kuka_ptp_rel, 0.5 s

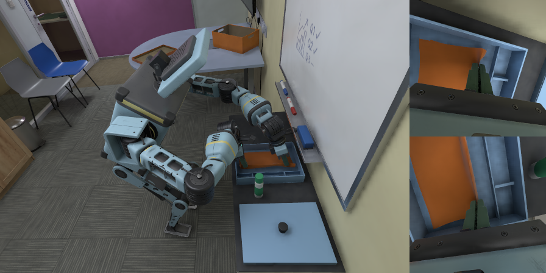R joints 118 32 -90 118 64 -93 75, 501 -118 38, 34 -8 -94, 16 -98 14, 2. L joints 124 -11 -100 42 -96 67 -113, 683 -90 38, 35 -10 -93, 15 -98 16, 2. Torso joints 296. Base. Camera 563 -837 855, -23 72 -65, 97 20 -13

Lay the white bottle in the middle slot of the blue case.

R: PTP_REL {A1 -0.54, A2 1.07, A3 -0.63, A4 0.06, A5 -0.93, A6 0.36, A7 -0.81}
R: GRIP(21.0)
L: PTP_REL {A1 -1.38, A2 -3.05, A3 0.50, A4 -5.71, A5 0.79, A6 -0.24, A7 -2.66}
L: GRIP(20.9)
